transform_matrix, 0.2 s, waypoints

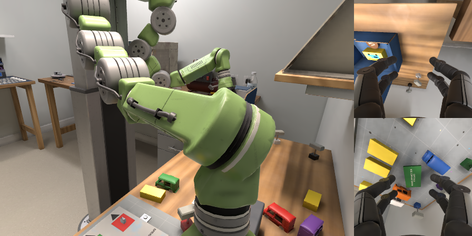R 653 -489 865, 12 -17 -98, 82 57 0, 70, tips 19 -43 147, 18 43 147, -18 43 147, -18 -43 147. L 404 311 908, 37 -13 -92, 3 99 -13, 66, tips 18 41 147, 18 -41 147, -18 -41 147, -18 41 147. Base. Camera 682 -640 1199, -49 80 -34, 85 53 3
right matrix: -0.556 0.822 0.120 0.653 0.805 0.569 -0.169 -0.489 -0.207 0.003 -0.978 0.865; gripper: 0.070; thumb: 0.019 -0.043 0.147; index: 0.018 0.043 0.147; middle: -0.018 0.043 0.147; ring: -0.018 -0.043 0.147
left matrix: -0.927 0.031 0.374 0.404 -0.020 0.991 -0.131 0.311 -0.374 -0.128 -0.918 0.908; gripper: 0.066; thumb: 0.018 0.041 0.147; index: 0.018 -0.041 0.147; middle: -0.018 -0.041 0.147; ring: -0.018 0.041 0.147
base: 0.000 0.000 0.000

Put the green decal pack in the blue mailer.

right matrix: -0.540 0.817 0.204 0.659 0.764 0.577 -0.289 -0.498 -0.354 0.000 -0.935 0.860; gripper: 0.071; index: 0.018 0.044 0.147; middle: -0.018 0.044 0.147
left matrix: -0.927 0.031 0.374 0.404 -0.020 0.991 -0.131 0.311 -0.374 -0.129 -0.918 0.908; index: 0.018 -0.042 0.146
